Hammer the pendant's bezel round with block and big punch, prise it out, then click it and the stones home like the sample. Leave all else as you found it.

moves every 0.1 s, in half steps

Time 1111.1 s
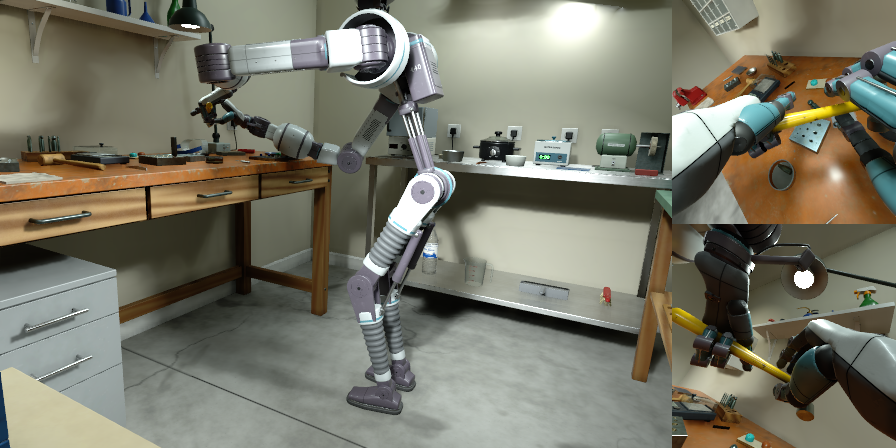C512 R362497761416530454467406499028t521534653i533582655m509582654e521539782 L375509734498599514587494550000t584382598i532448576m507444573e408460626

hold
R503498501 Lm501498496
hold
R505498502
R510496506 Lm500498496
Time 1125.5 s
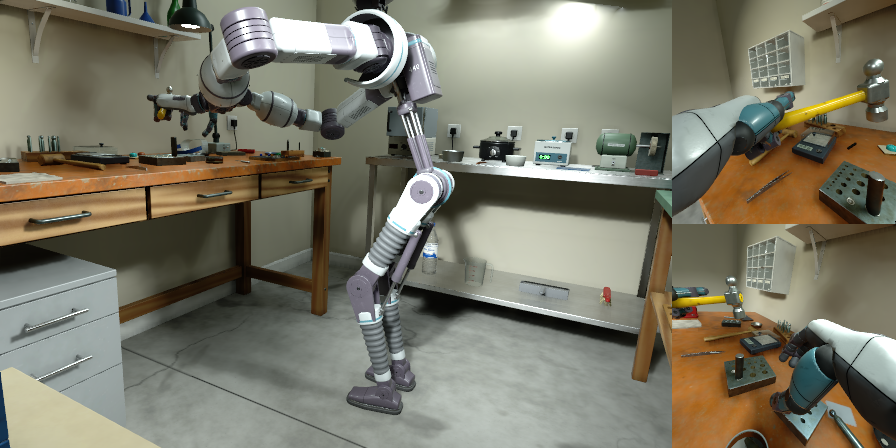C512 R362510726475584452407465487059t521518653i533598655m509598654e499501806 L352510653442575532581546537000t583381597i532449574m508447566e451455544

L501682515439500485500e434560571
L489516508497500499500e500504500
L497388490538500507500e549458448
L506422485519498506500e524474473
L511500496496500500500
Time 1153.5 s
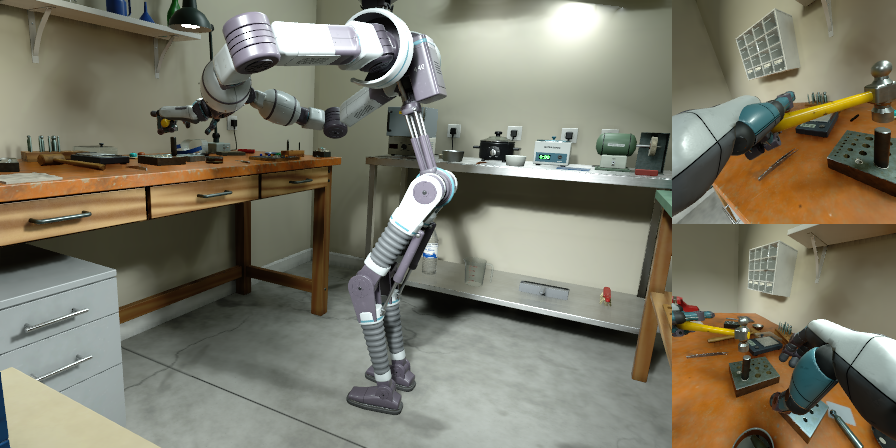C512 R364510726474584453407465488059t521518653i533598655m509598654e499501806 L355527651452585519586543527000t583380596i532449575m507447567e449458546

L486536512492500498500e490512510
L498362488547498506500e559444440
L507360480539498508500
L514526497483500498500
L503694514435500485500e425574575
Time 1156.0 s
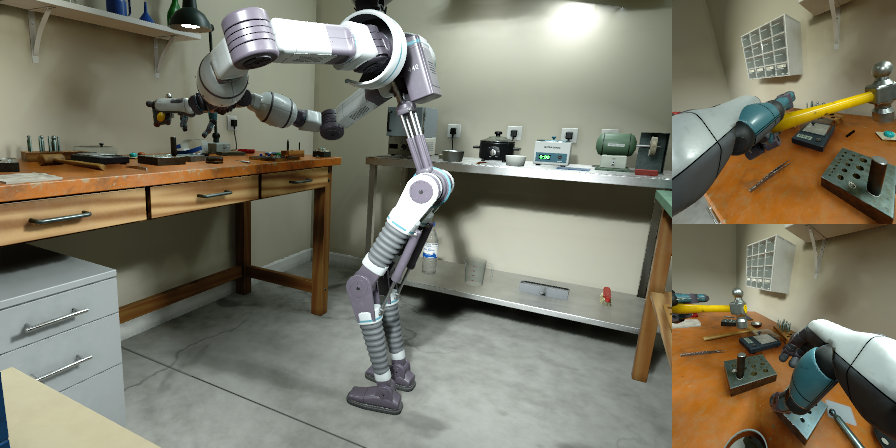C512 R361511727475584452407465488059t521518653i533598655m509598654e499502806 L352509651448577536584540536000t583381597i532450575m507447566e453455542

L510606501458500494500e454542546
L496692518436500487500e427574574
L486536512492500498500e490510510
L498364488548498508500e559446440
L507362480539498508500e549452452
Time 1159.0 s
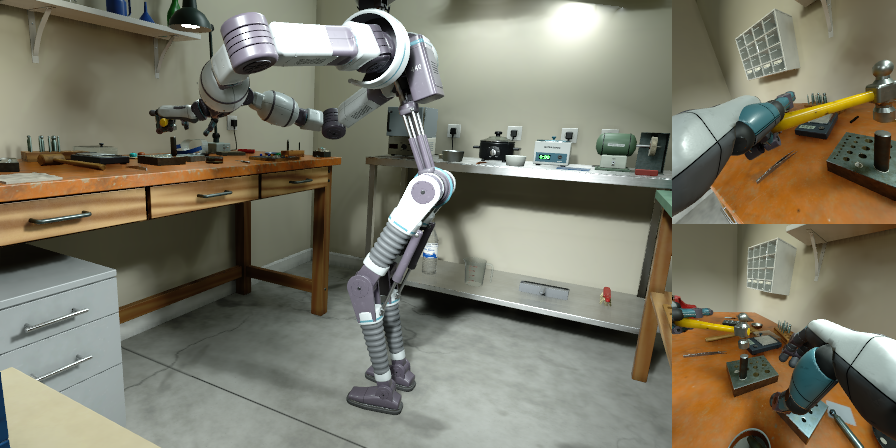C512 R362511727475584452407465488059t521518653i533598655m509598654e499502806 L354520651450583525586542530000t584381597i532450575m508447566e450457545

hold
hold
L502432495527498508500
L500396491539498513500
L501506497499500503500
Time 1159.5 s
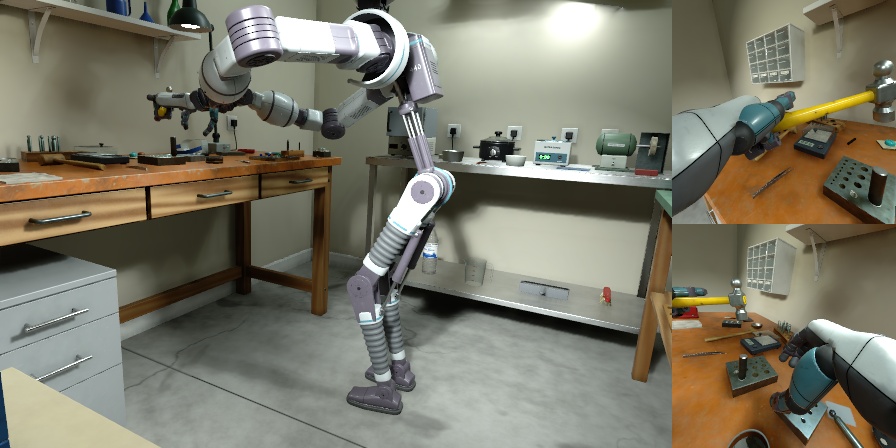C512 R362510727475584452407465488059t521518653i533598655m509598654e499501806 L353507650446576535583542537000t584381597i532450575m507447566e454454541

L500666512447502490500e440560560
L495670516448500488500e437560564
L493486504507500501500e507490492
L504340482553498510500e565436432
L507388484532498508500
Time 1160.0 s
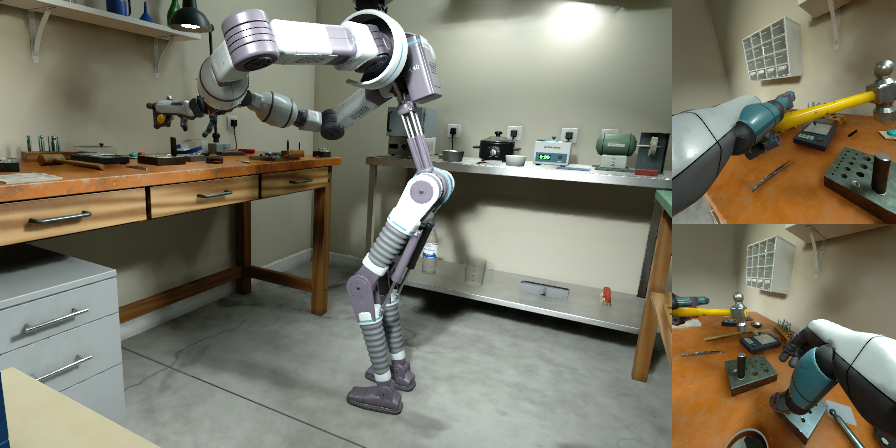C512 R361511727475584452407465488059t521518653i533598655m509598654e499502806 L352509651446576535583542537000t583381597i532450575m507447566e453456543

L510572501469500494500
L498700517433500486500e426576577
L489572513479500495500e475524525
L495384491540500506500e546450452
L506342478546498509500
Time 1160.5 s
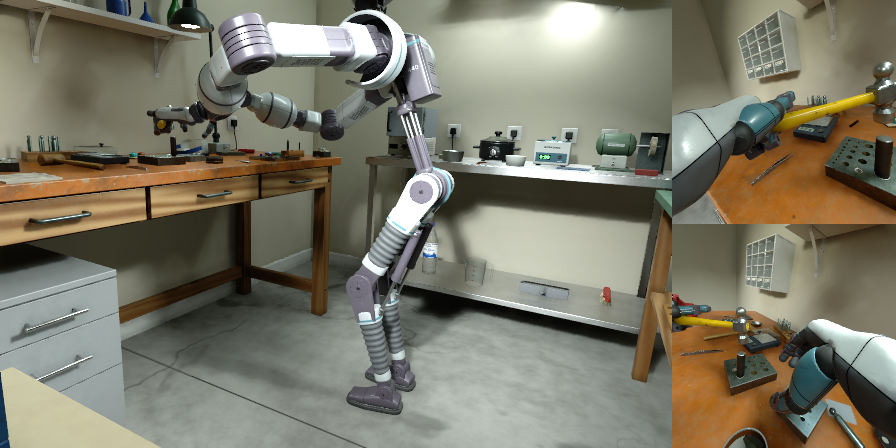C512 R361513727476584452407466488059t521518653i533598655m509598654e499502806 L351514651447578532584542535000t583381597i532450575m507447566e451458544

L511484494496500502500
L505672513440500487500e434564566
L492648518455500488500
L489452504520500503500
L504332477554498511500
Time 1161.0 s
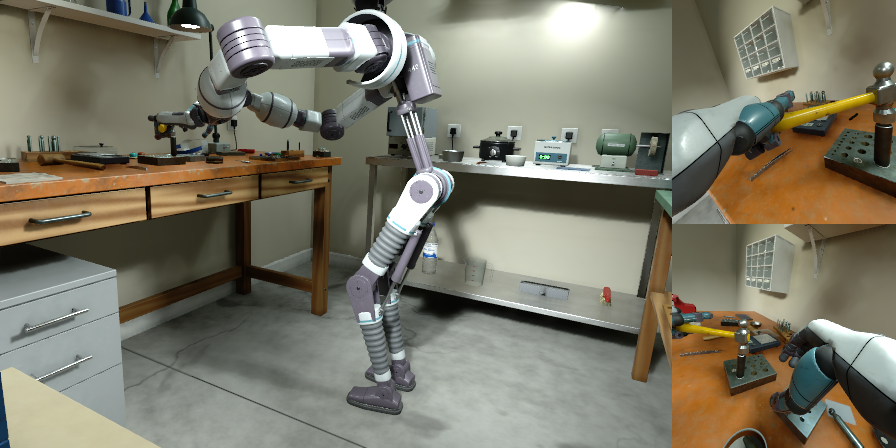C512 R360513728476584452407466488059t521518653i533598655m509598654e499502806 L351519652448580529584543533000t583381597i532450575m507447566e450459546

L512416484519498506500
L511606503458500491500e455538543
L494694519438500486500e427568574
L485534510492500498500e490508510
L498362488548500508500e559442440
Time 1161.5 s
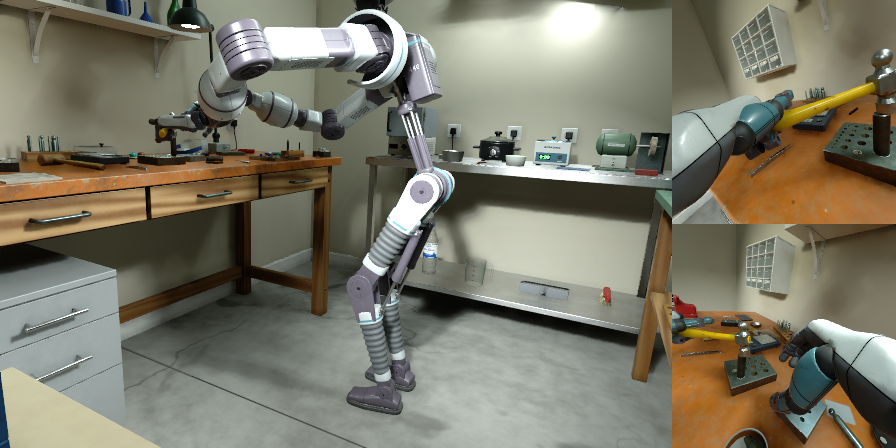C512 R360513728475584452407466488059t521518653i533598655m509598654e500502806 L352524652449582526585543531000t583380596i532450576m507447566e448460547

L507362480539498508500
L514526497483500498500
L503692514436500487500e429574573
L488614516466500491500e460540540
L490414499531500506500e536462462
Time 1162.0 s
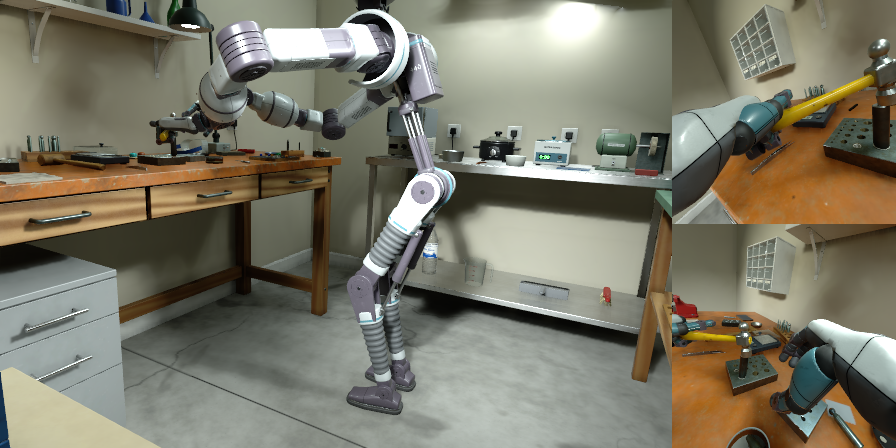C512 R361512727475584452407466488059t521518653i533598655m509598654e500502806 L352527652450584522585544529000t583379595i532450576m507447566e447462548

L504330477553498510500e564436438
L512450489508500502500e512484489
L510642506449500489500e444554556
L494672519446500489500
L486496508505500502500
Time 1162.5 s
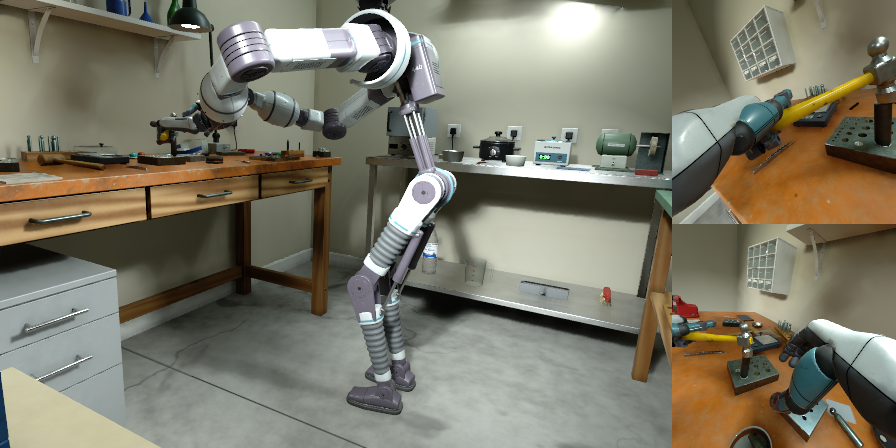C512 R362512727475584452407465488059t521518653i533598655m509598654e500502806 L353529652450584520585545527000t581377593i533449576m507447568e447462549

L498342483553498510500
L510388481531498506500
L513570499469500494500e468522529
L501700518433500486500e422572579
L487574514477500496500e473522526
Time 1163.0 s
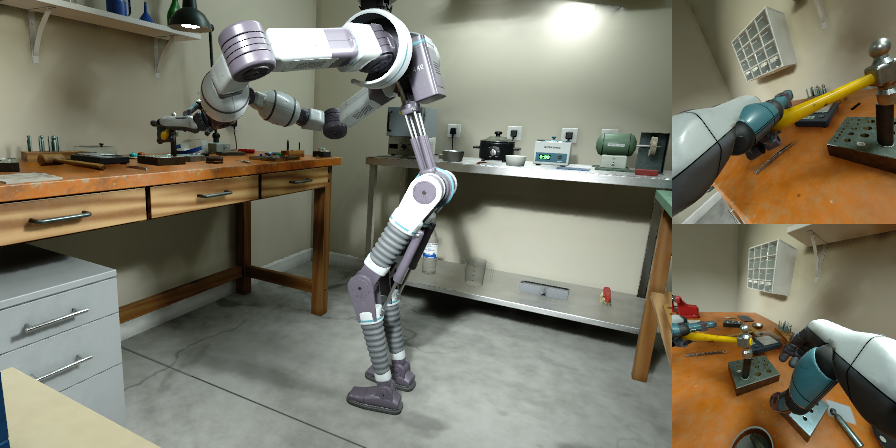C512 R363511726475584453407465488059t521518653i533598655m509598654e500502806 L353531652450585518585545526000t580376592i533449577m507447569e447462549

L493388492540500506500
L506342478548498508500
L514486492497500499500
L506670511441500489500e435566565
L492646518
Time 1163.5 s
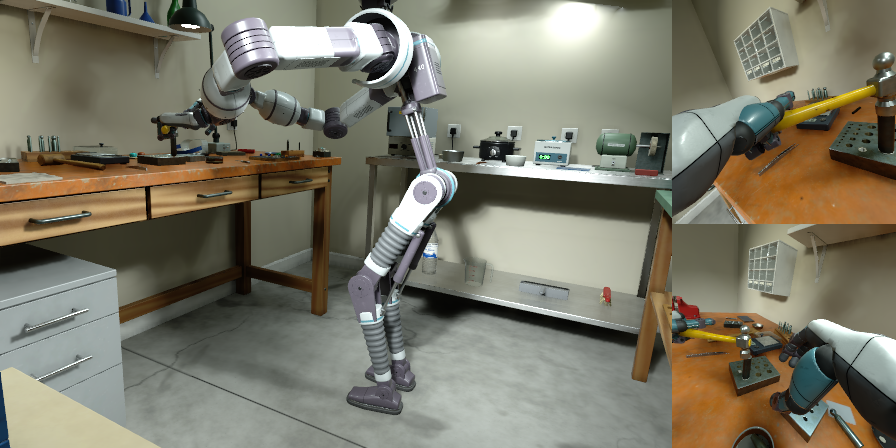C512 R364510726475584453407465488059t521518653i533598655m509598654e500502806 L354530651450585518585545527000t581377594i533449576m507447568e449461547

L487452505518500504500
L501332481555498509500
L510418485521498505500
L512608500459500493500e454538546
L498694517438502486500e429568573
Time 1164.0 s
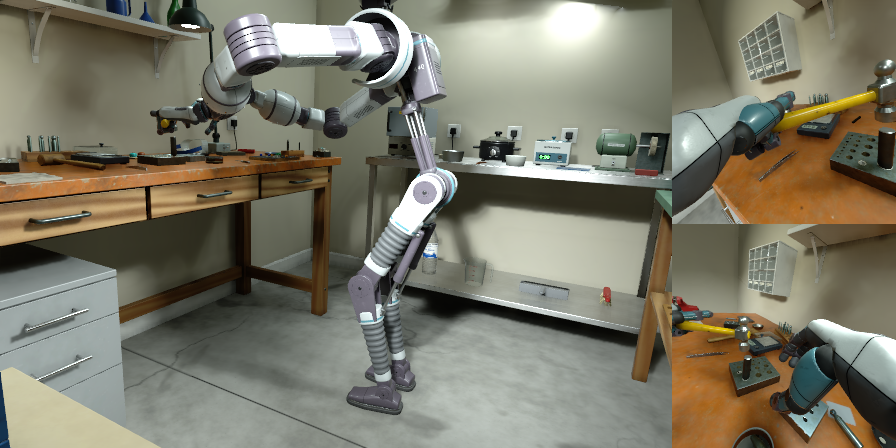C512 R364510726474584453407465488059t521518653i533598655m509598654e499502806 L355526650450584520585544528000t583380596i532450575m507447567e450459545

L485534510490500499500e490508510
L498362488548498508500e556442444
L507362480539498508500
L514528497483500498500
L503692514435502485500
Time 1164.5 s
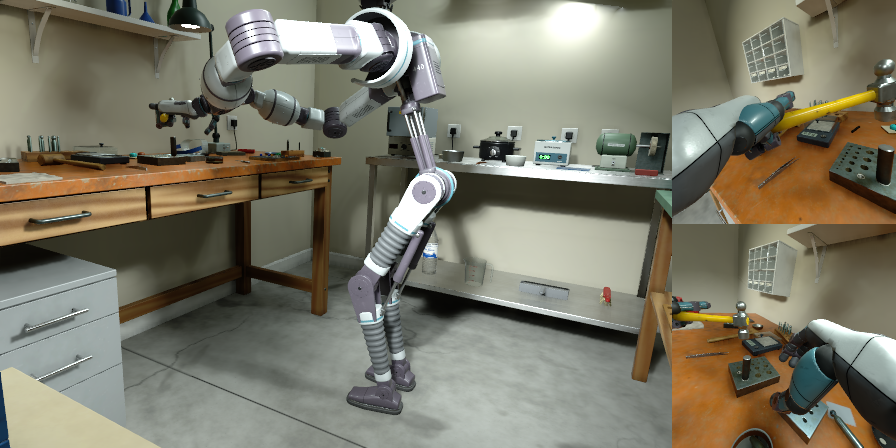C512 R364509726474584453407465487059t521518653i533598655m509598654e499501806 L355522650449583523585544530000t584381597i532450575m507447566e452456543

L490612515466500491500e462542539
L492416498531500506500e534458463
L503330480551498511500
L510448490509498504500
L509642504449500489500e447554552
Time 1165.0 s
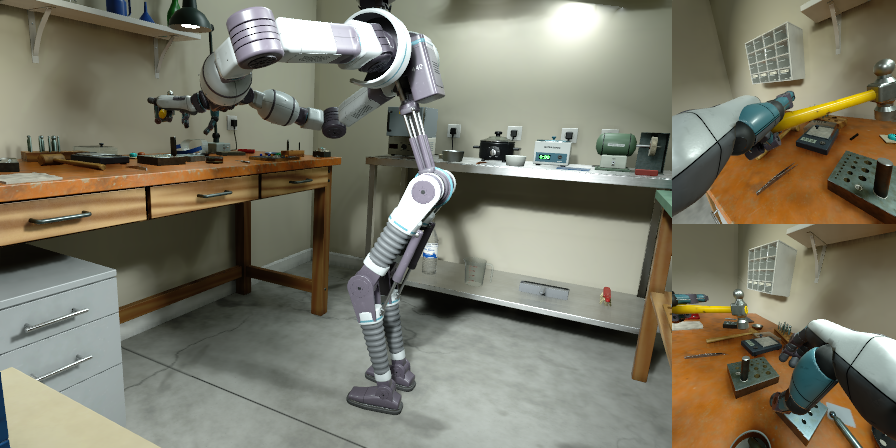C512 R364509726474584453407465487059t521518653i533598655m509598654e499501806 L355516649448581528584543533000t583381597i532450575m507447566e454455542

L495676516445502487500e439564563
L486492508507500501500e507492492
L500342484553498510500e562436439
L509388484529498507500
L513570499469500494500
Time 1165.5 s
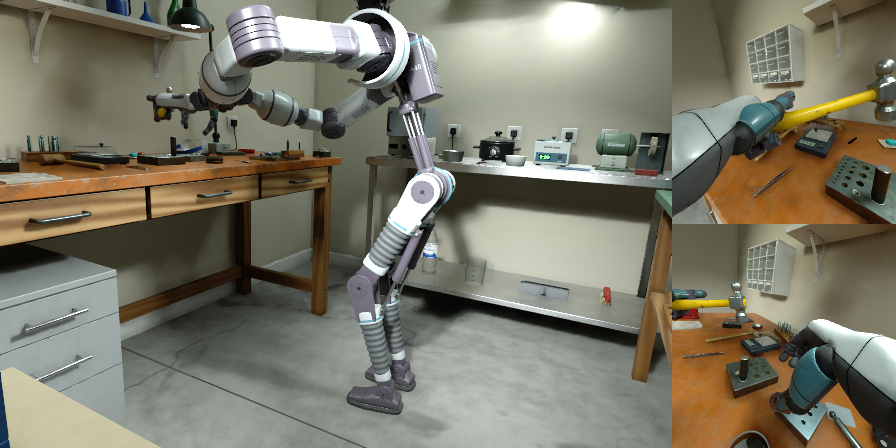C512 R363509726474584452407465487059t521518653i533598655m509598654e499501806 L354512649447578532584543535000t583381597i532450575m507447566e455454541

L500702516433500486500e427578574
L486576512479500495500e475526525
L493398492537500505500e544454455
L506400483
L514478492498500501500
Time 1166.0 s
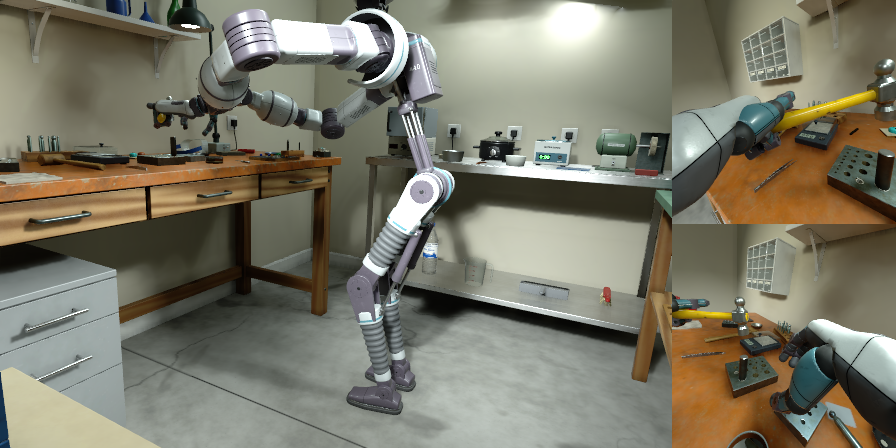C512 R362510726475584452407465487059t521518653i533598655m509598654e499501806 L353515650448580530584543533000t584381597i532450575m508447566e453456543

L507538501487500498500
hold
hold
hold
hold
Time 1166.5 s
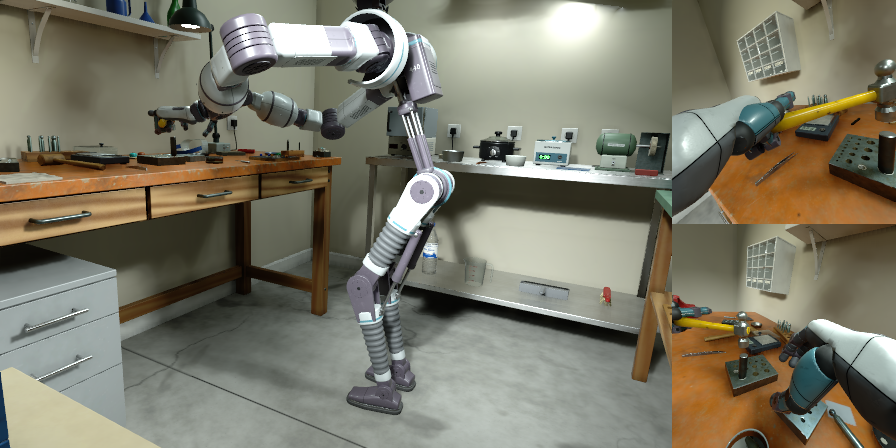C512 R362511727475584452407465488059t521518653i533598655m509598654e499502806 L353520650448582525584544531000t584381597i532450575m508447566e451458545

hold
hold
hold
hold
hold
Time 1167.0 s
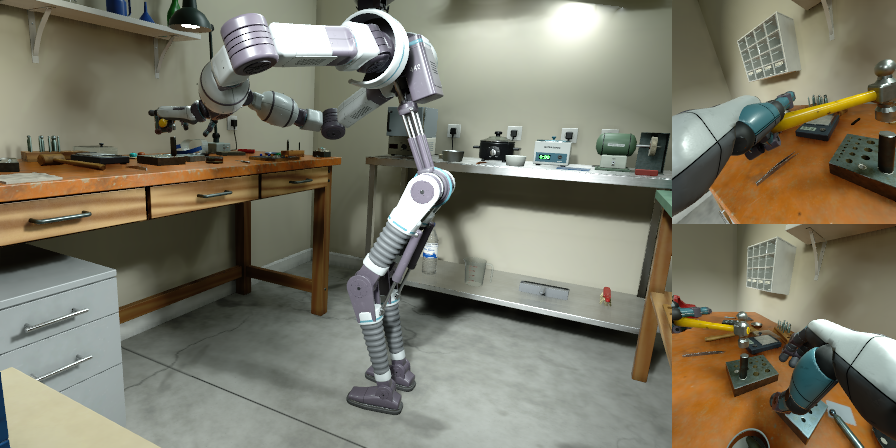C512 R362511727475584452407465488059t521518653i533598655m509598654e499502806 L353520650448582525585544531000t584381597i532450575m508447566e451458544

L502432499525500504500
L502398499538498507500
L501508502499498498500
L501666513446500489500e438560561
L495670516446502489500
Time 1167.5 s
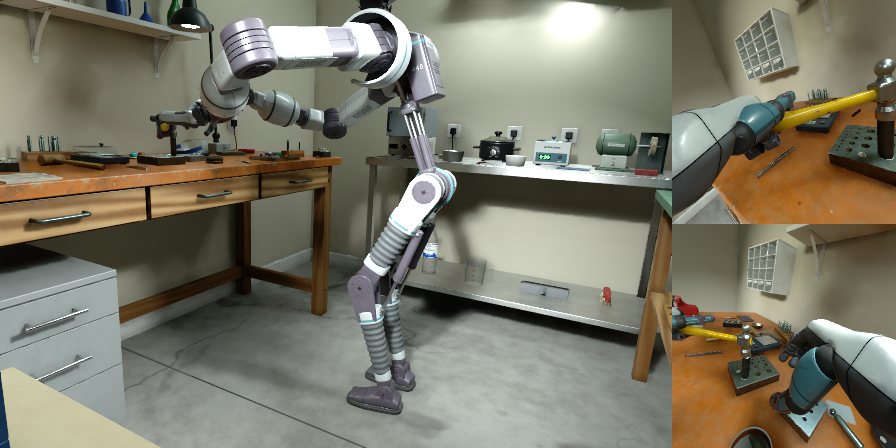C512 R363511726475584453407465488059t521518653i533598655m509598654e500502806 L353529652450585518585545527000t582378594i533449576m507447568e449460547

L493484504508500502500
L504342482553498510500
L506388485531498506500
L507572501469500494500e468522529
L498700517433502486500e426572577
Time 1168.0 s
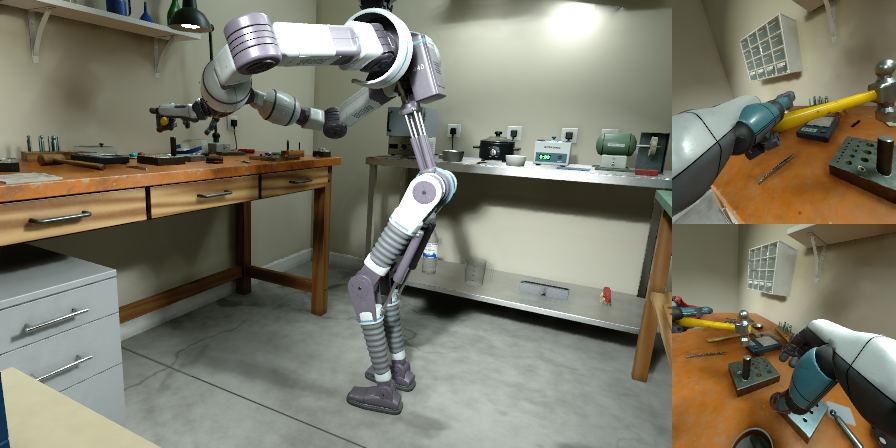C512 R364510726475584453407465488059t521518653i533598655m509598654e499501806 L354525650450584521585544529000t583381597i532450575m507447566e451458545

L489570513477500496500e475524525
L497384490540498506500e546450452
L506342478548498508500
L511486494496500502500
L506672511439500488500e435570568
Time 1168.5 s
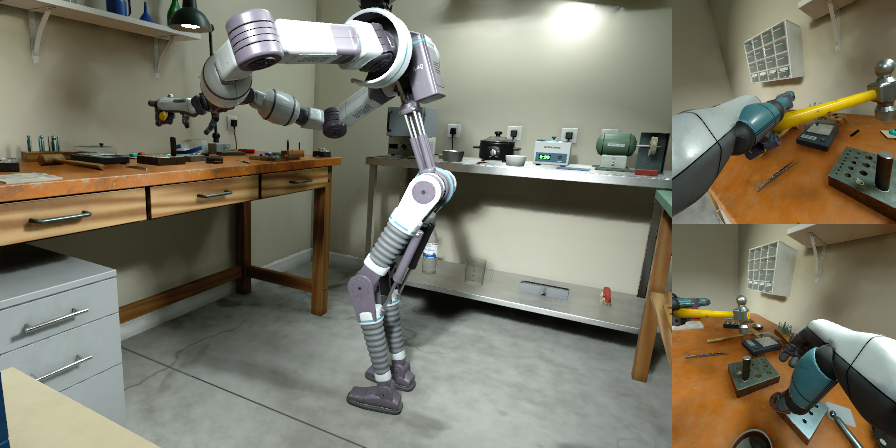C512 R364509726474584453407465487059t521518653i533598655m509598654e499501806 L355519650448582525584544531000t583381597i532450575m507447566e453456543

L492646518453500489500e447554554
L489450504520500503500e521476477
L502330478555498509500e565432435
L510418485521500505500e524472478
L511606503458500494500e457542542
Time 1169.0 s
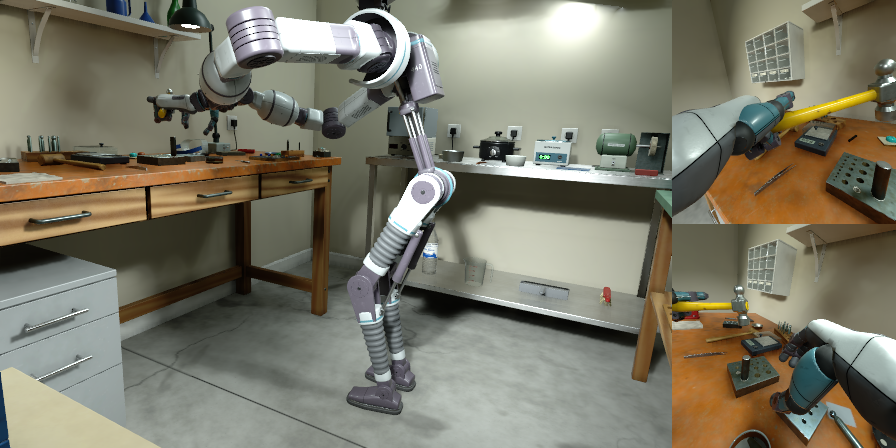C512 R363509726474584453407465487059t521518653i533598655m509598654e499501806 L354514650448580530584543534000t583381597i532450575m507447566e454455542

L496690518436500487500e430574572
L487536509492500498500e491512509
L498362488548498508500e557442441
L507362480539498508500
L511526496483500498500
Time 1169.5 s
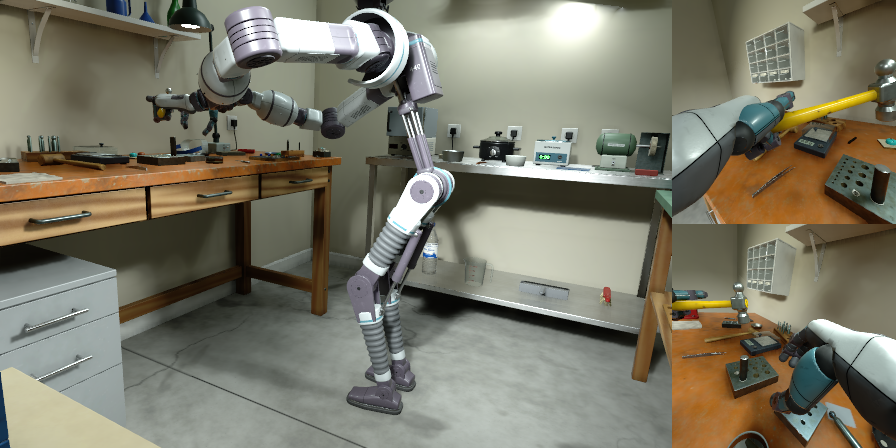C512 R362510726475584452407465487059t521518653i533598655m509598654e499501806 L353510650446578533583542536000t583381597i532450575m507447566e454454542

L503694514435500485500e429576573
L491614516466500491500e460540540
L490414499531500506500e534460463
L502330478551498511500
L512448489508500502500
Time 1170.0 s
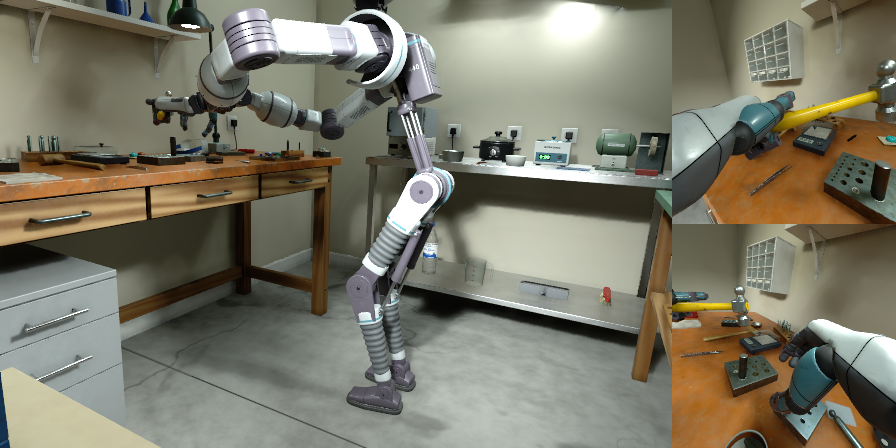C512 R361511727475584452407465488059t521518653i533598655m509598654e499502806 L352509650446576535583542537000t583381597i532450575m507447566e453455542

L509638504449500489500
L495674516446500489500e441566562
L488496507505500502500e505490493
L498342483553498510500e561432437
L507388484531498506500
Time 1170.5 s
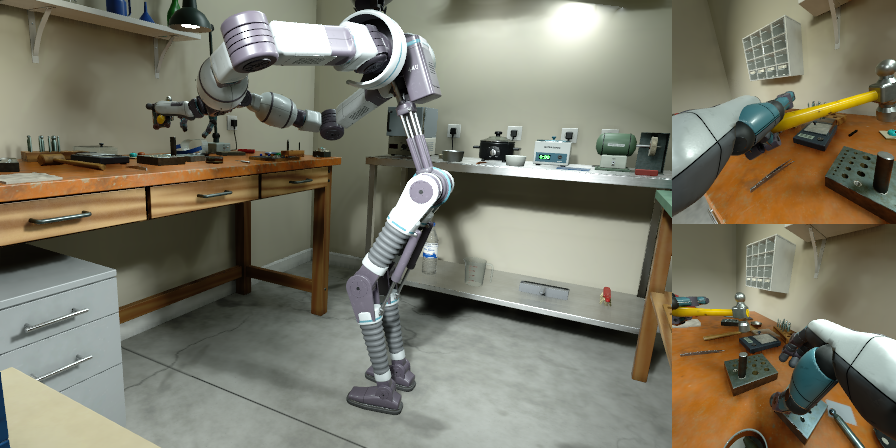C512 R361512727475584452407466488059t521518653i533598655m509598654e499502806 L351510651446576535583542537000t583381597i532450575m507447566e453456543

L513568499469500494500
L502700517433500486500e429578573
L488574511477500495500e475524525
L493386492540500506500e546448452
L505342479548498508500
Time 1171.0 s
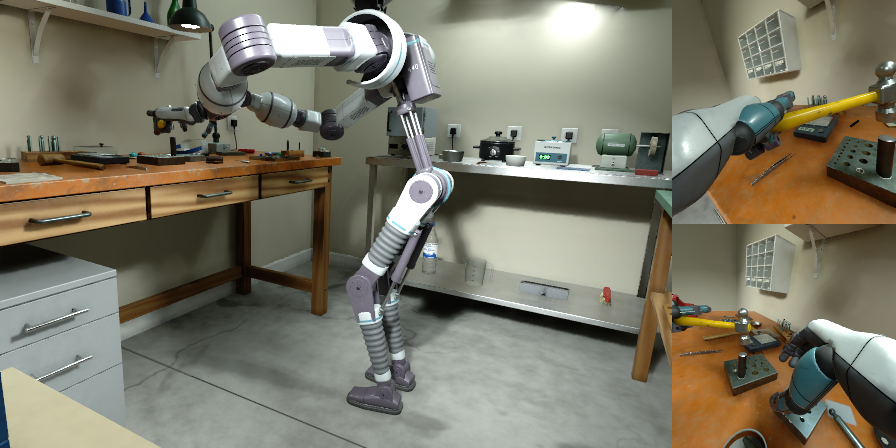C512 R360512727475584452407466488059t521518653i533598655m509598654e499502806 L351514651447579532584542535000t583381597i532450575m508447566e451458544

L512486493496500502500
L506670511440500490500e435568565
L492648518456500490500
L488450502520500503500
L502330478553498510500
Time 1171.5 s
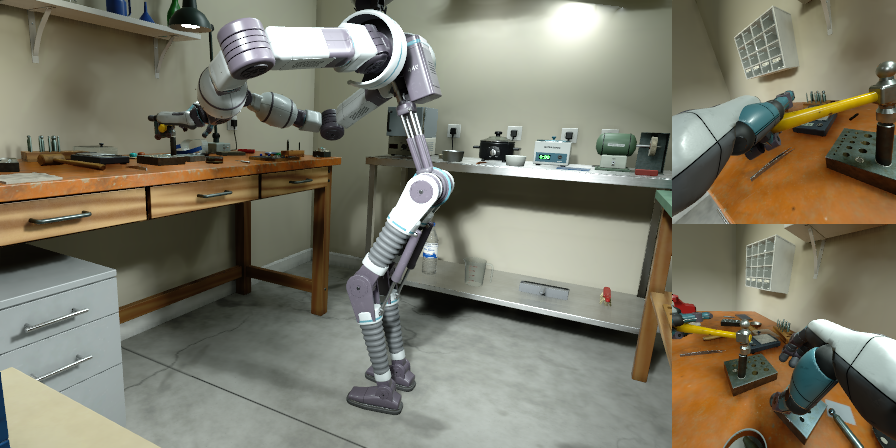C512 R360513728476584452407466488059t521518653i533598655m509598654e499502806 L351519652448581529584542533000t583381597i532450575m507447566e450460546

L510416485519498506500
L510608501459500493500e456540545
L498694517438500486500e430570572
L485534510492500498500e490508510
L498364488547500506500e557442441
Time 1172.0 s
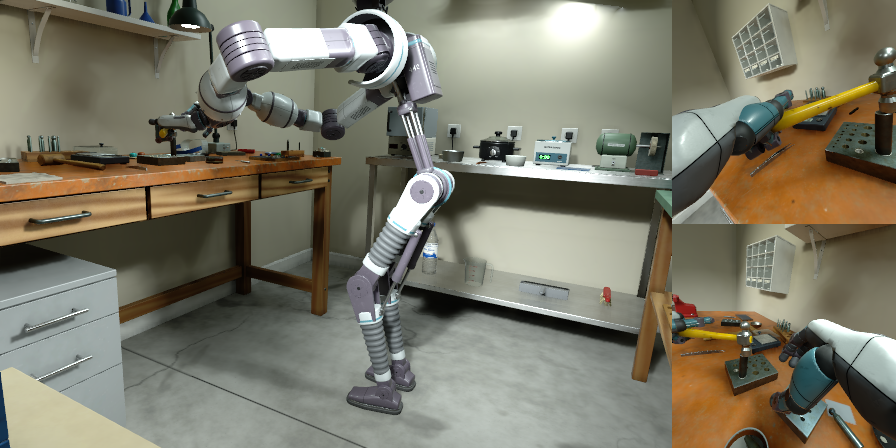C512 R361513728476584452407466488059t521518653i533598655m509598654e500502806 L351524652449582525585543531000t583380596i532450576m507447566e449461547

L507360480539498508500e546446454
L514526497483500498500
L503692514436500487500
L490614515466500491500
L491416496530500504500
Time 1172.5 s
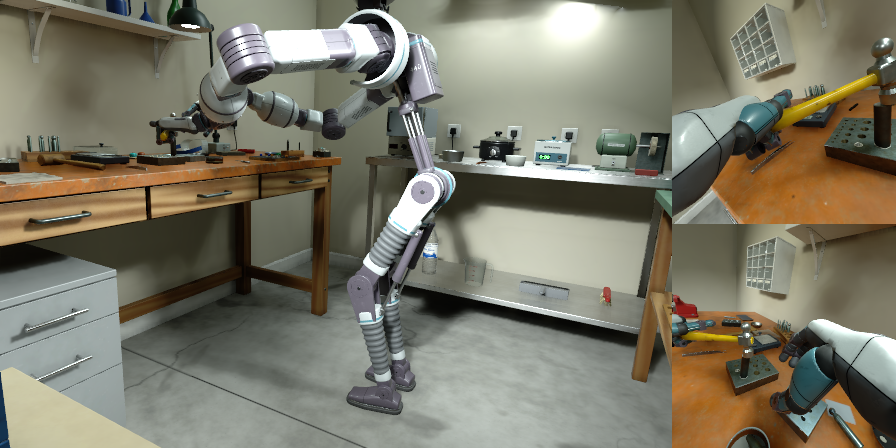C512 R361512727475584452407466488059t521518653i533598655m509598654e500502806 L352527652450584522585543529000t582379595i532450576m507447567e448463548

L504330477551498511500
L510450490509500504500e509478491
L508640507450500491500e444550556
L494672519446500489500e439566563
L488498507504500500500e507496492
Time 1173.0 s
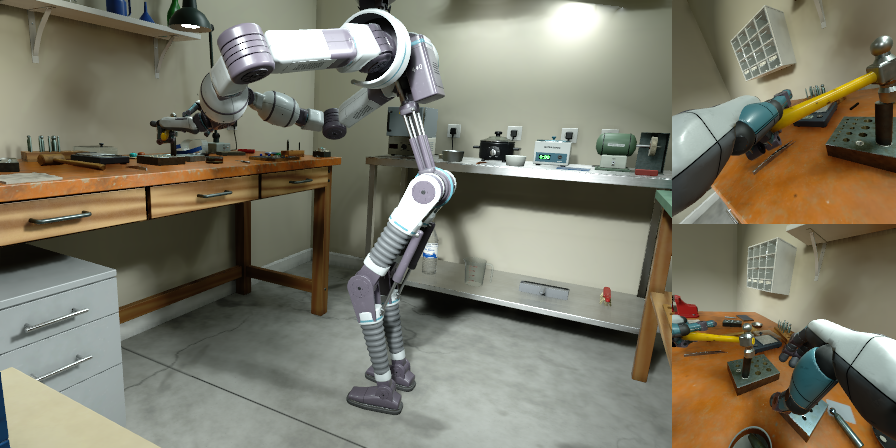C512 R362512727475584452407465488059t521518653i533598655m509598654e500502806 L353529653450584519585544527000t581377593i533449576m507447568e447463549

L499342482552498508500e561434437
L508388482531498506500
L513570499469500494500
L501700515433500486500e428578576
L488574511479500495500
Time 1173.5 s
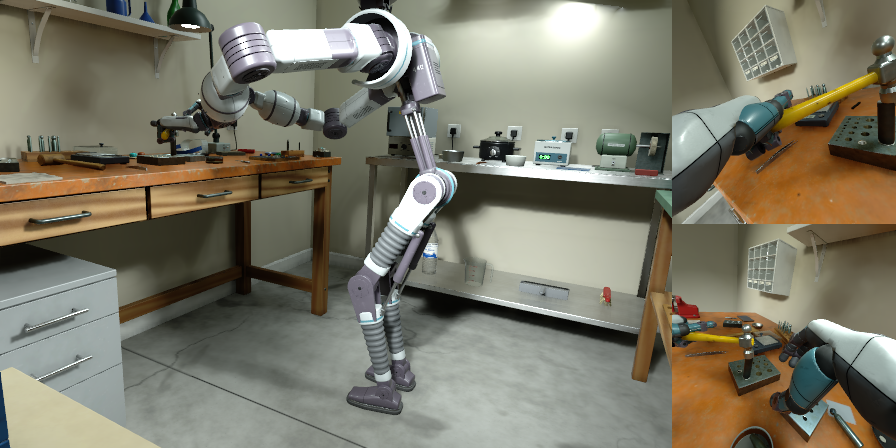C512 R363511727475584453407465488059t521518653i533598655m509598654e500502806 L353531652450585517585545526000t580376592i533449577m507447569e447463549

L493400492535500506500
L505400484
L513480495500500500500
L505536502489500497500
hold
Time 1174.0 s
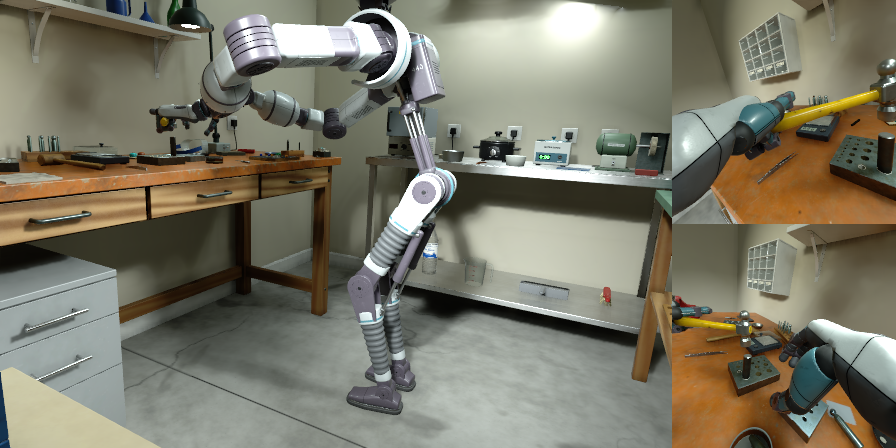C512 R363511726475584453407465488059t521518653i533598655m509598654e500502806 L354520650449582526584543531000t584381597i532450575m508447566e451459544

hold
hold
hold
hold
hold
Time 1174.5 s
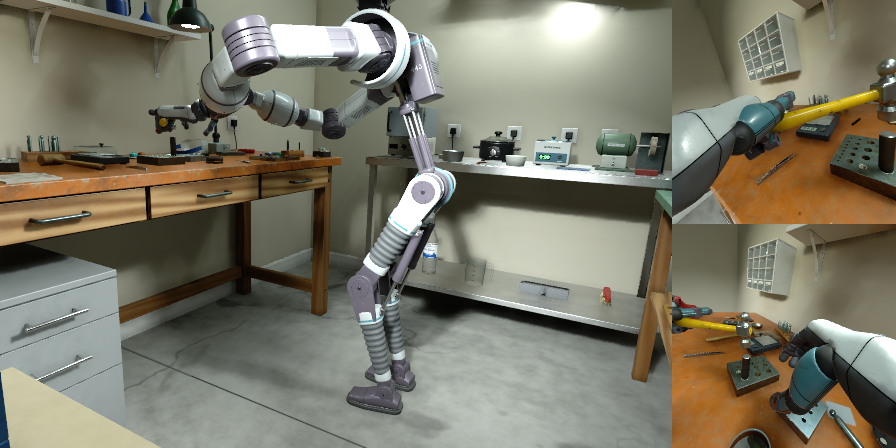C512 R362511726475584452407465488059t521518653i533598655m509598654e499502806 L353520650449582525584543531000t584381597i532450575m508447566e451459545

hold
hold
L502498499503500501500
Rt500503500i500499500m500499500 L504496500
R503496510500500504500t500506500i500495500m500496500 L504488503
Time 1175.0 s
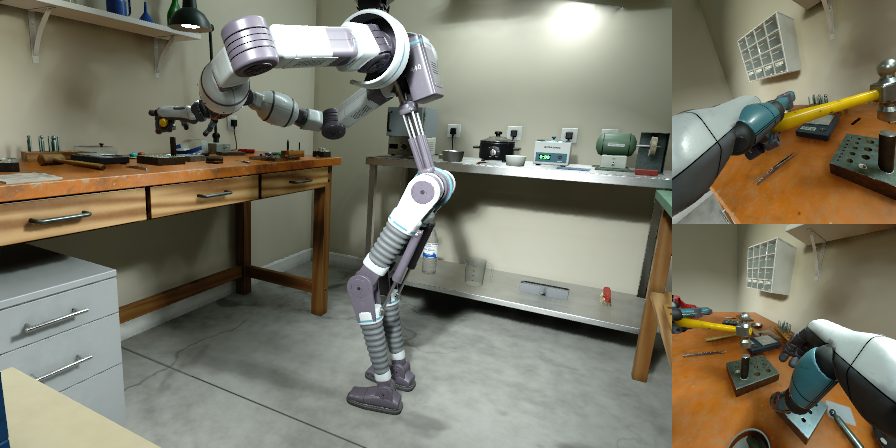C512 R362511727475584452407465488057t521520653i533597655m509597654e499502806 L353520651449582525585544531000t584381597i532450575m508447566e451459545

R502494524500500509500t500506500m500495500 L503478505
R504488548500502516500t500505500i500495500m500496500 L504470520503498496500
R504480566497502524500t500499500i501500500m501500500 L510464538502496495500
R506478586497502531500t500507499i500496500m500497500 L516464562500494491500e458508539
R506476595497502536500t500499500i500499500m500499500e562508541 L520470582499492489500e441514560
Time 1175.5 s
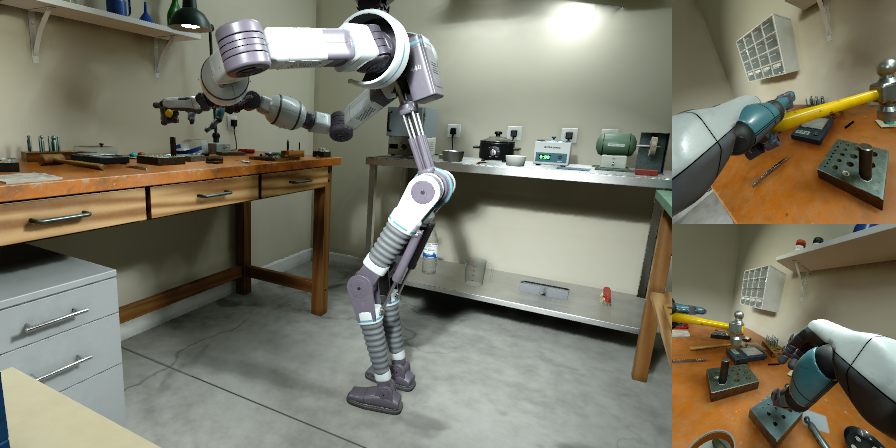C512 R362506743457576452416446489044t521527653i534591655m509592654e509504813 L356512660452585522586539534000t584381597i532450575m508447566e446460549

R506474599498502538500t500501500i500499500e560500542 L522476595499490487500e430524577
R506474597498502538500i500499500m500499500 L524482601499488485500e428528590
R505480588497502536500i500499500e544518514 L522486595497490486500e432526592
R501478581497502531500e533562473 L520484587499492489500e442520589
R504484578498502529500e522594440 L523490583500490488500e446518589
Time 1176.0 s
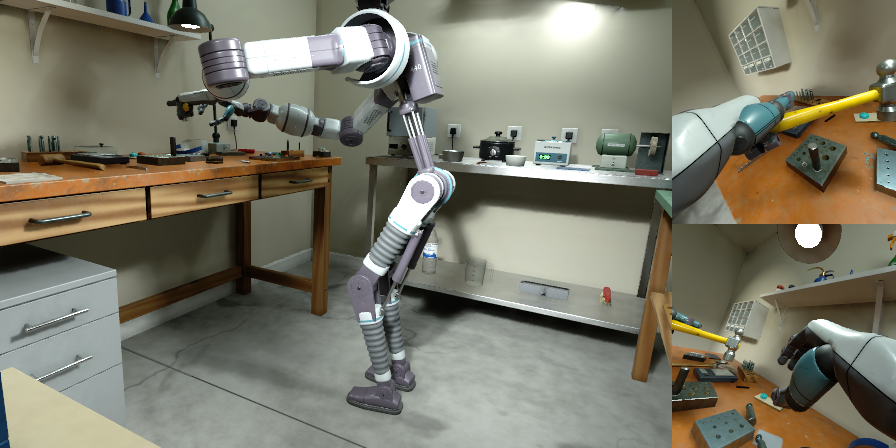C512 R363498768434558452438422492044t521526653i534590655m509591654e522509817 L362508685461591515586530540000t584381597i532450575m508447566e428466572

R505478584498502533500e510596422 L522486590499490487500e446516601
R503478589497502536500e497582415 L524484598497490486500e448514613
R503482580497502536500e484564417 L525484603497490486500e452512620
R504484557497502531500 L525484603499490487500e459508621
R506488515496502523500 L522486590500490488500e468506609
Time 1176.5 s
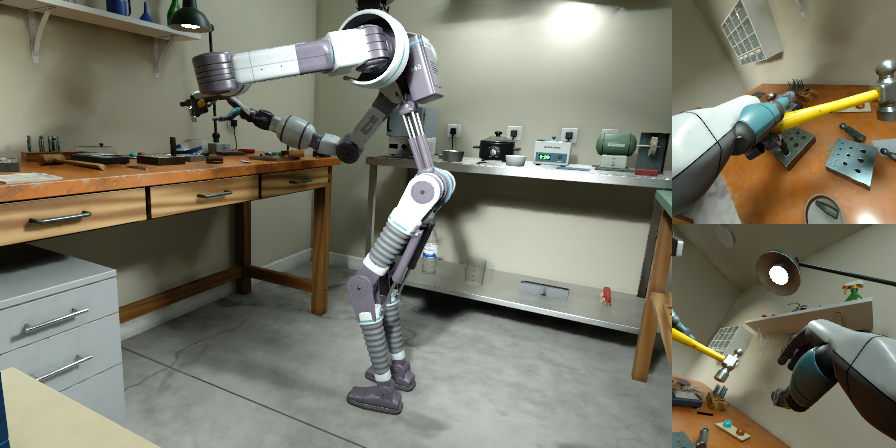C512 R363492788419535453463407494044t521526653i534590655m509591654e521529798 L369505711473596509586519548000t584381597i532450575m508447566e415469603

R505488477499502514500 L517486573500492491500e479504591
R504492450 L514490550499494494500i500497496m500496500e489502563
R506494440500500504500 L510492531i500498497m500498500
R504500450 L505496513
R502500467500500500500 L500500504504500500500i500498497
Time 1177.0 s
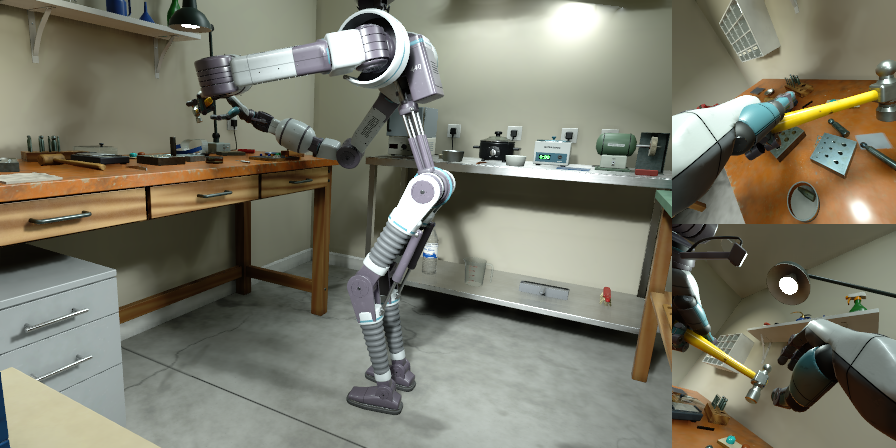C512 R364490776417530453469405495044t521526653i534590655m509591654e521534789 L371504721478597506585516551000t584381597i532450576m508447566e411470619

R501498486
hold
R500502500 Li501498496
L502496499i501495495m500495499
hold
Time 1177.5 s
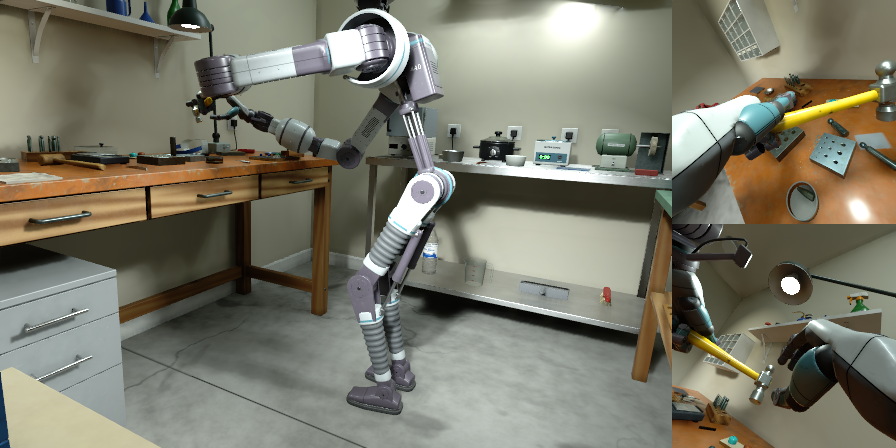C512 R364491775417530453468405495044t521526653i534590655m509591654e521534789 L371504721478597507585516551000t584381597i532450576m508447566e411470619

hold
hold
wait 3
L498498501
hold
hold
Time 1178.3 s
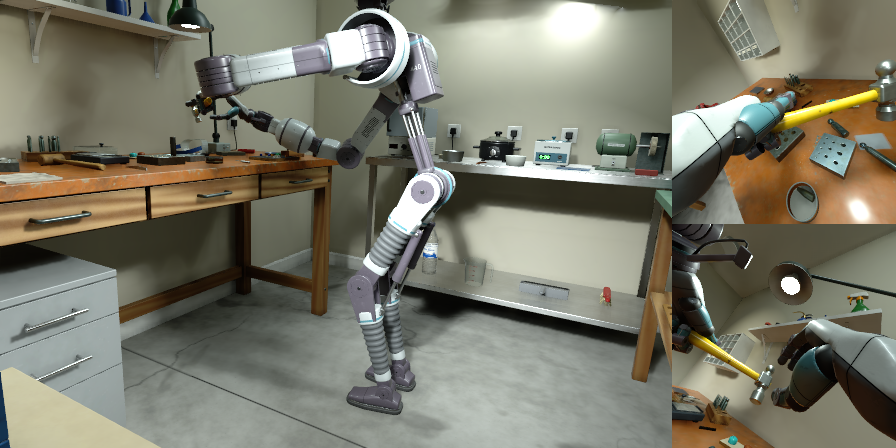C512 R364491775417531453468405495044t521526653i534590655m509591654e521534789 L371504721478597507585516551000t584381597i532450576m508447566e411470619

R501500497
R502498487t500503500i500496500m500497500
R506498474497500499500t500504500i500495500m500496500
R508496457496500497500t500504500m500496500
R508494441494502497500t500503500m500499500
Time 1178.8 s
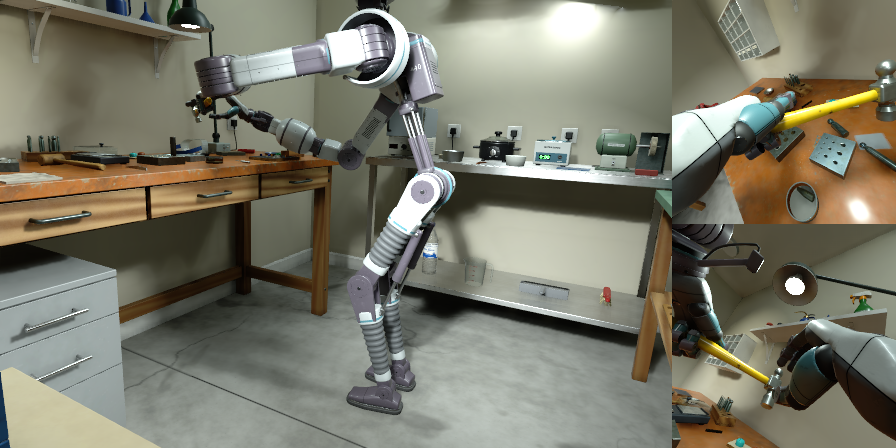C512 R365490768417531453467406497036t521530653i534585655m509587654e522535789 L371504722478597507585516551000t584381597i532450576m508447566e411470619

R505494438t501514497i499493498m500494498e509506500
R499500444496500497500t500500499i500499500m500500501
R486504458t501509498i500496499m500495499
R475508471t499494502i500504501m500501501
R472510479i500503501
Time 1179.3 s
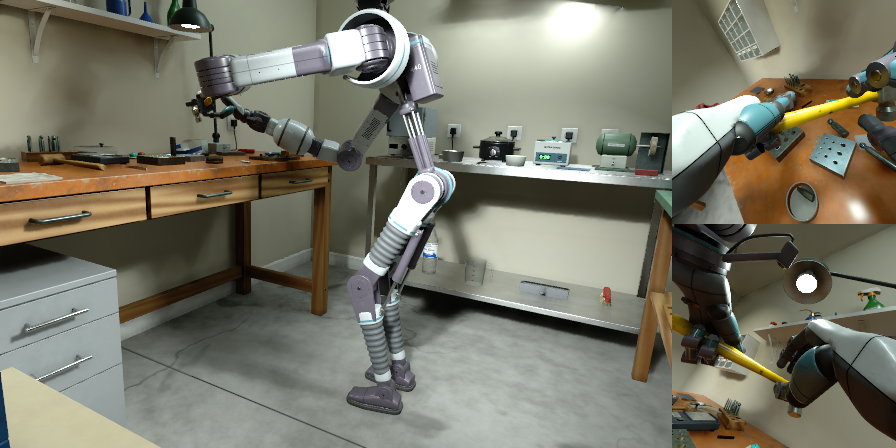C512 R362491756418531452465406499028t522535653i533583654m509583654e521536786 L371504722478597507585516551000t584381597i532450576m508447566e411470619

R475508484t499496501i500501501m500500501 L500498500
R483506489t500503500i500495500m500496500
R491504496t500506500m500495500
Ri500495500m500495500
Rt500504500i500495500m500495500
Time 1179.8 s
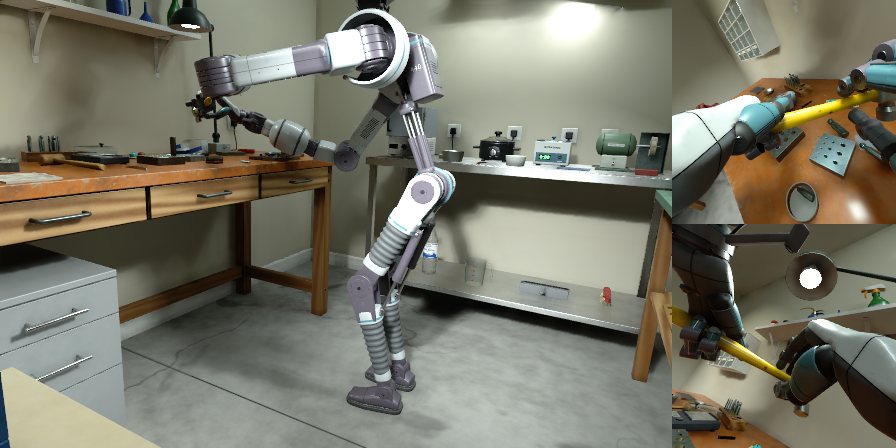C512 R358492754418531452466406499020t521538653i533578655m509579654e517536782 L371504722478597507585516551000t584381597i532450576m508447566e411470619

Rt500504500i500495500m500495500
Rt500504500i500495500m500495500
Rt500504500i500500499m500501500
Rt500500499i500499500m500499500
Rt501512496i499493498m500493497
Rt502523491i498486495m499486494
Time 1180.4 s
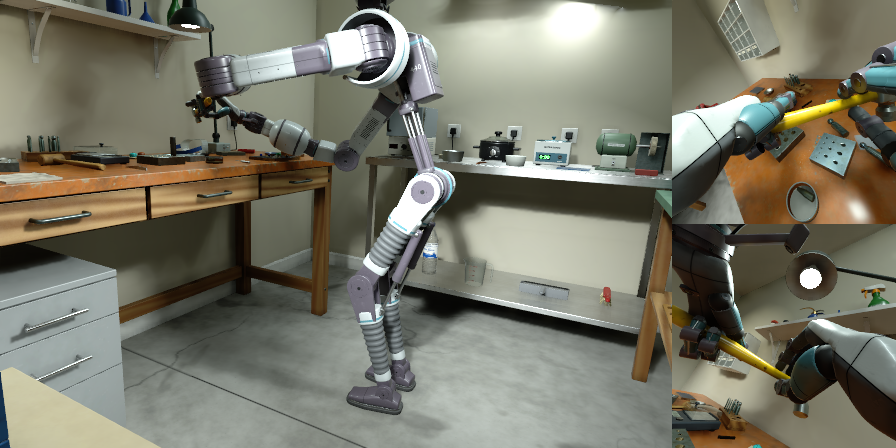C512 R358492754418531452466406499013t522542653i534575655m509575655e517536782 L371504722478597506585516551000t584381597i532450576m508447566e411470619

Rt504532487i497482493m499483492
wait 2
Rt502516495i499491498m499492497
R500498500t500499500i501500500m499500500
Ri500500499
Ri499501499m500501499
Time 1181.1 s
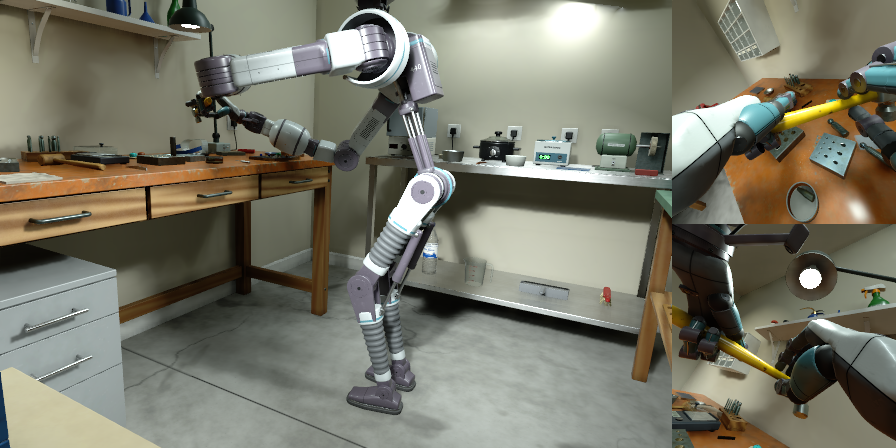C512 R358492754418531452466406499013t522541653i534575654m509575655e517536782 L371504722478597506585516551000t584381597i532450576m508447565e411470619

Rt500500499i499501500
Rt500499500i500501500m500501500
Rt500495500i500504500m500504500
Ri500504500m500505500
Rt500497500
Ri500502500
